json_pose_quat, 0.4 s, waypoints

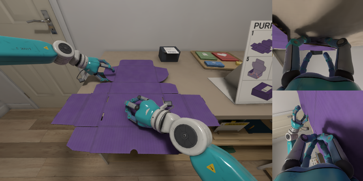R 398 24 27, 68 65 -34, -71 45 -55, 6, tips 0 -9 123, 7 0 123, 0 10 124, -9 0 124. L 624 150 29, 44 -62 -65, 33 79 -52, 52, tips 0 33 123, 33 0 123, 0 -33 123, -33 0 123. Base. Head 0 41. Camera 159 0 305, 75 0 -66, 0 -100 0
{"right": {"position": [0.398, 0.024, 0.027], "rotation": [0.575, -0.522, 0.629, 0.043], "gripper": 0.006, "thumb": [0.000, -0.009, 0.123], "index": [0.007, 0.000, 0.123], "middle": [0.000, 0.010, 0.124], "ring": [-0.009, 0.000, 0.124]}, "left": {"position": [0.624, 0.150, 0.029], "rotation": [0.274, 0.086, 0.905, -0.314], "gripper": 0.052, "thumb": [0.000, 0.033, 0.123], "index": [0.033, 0.000, 0.123], "middle": [0.000, -0.033, 0.123], "ring": [-0.033, 0.000, 0.123]}, "base": [0.000, 0.000, 0.000], "head": [0.000, 0.719]}

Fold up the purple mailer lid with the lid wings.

{"right": {"position": [0.397, 0.025, 0.021], "rotation": [0.576, -0.519, 0.630, 0.049], "gripper": 0.004, "index": [0.013, 0.000, 0.125], "middle": [0.000, 0.009, 0.124]}, "left": {"position": [0.622, 0.142, 0.047], "rotation": [0.350, 0.138, 0.870, -0.319], "gripper": 0.054, "index": [0.038, 0.000, 0.124]}}
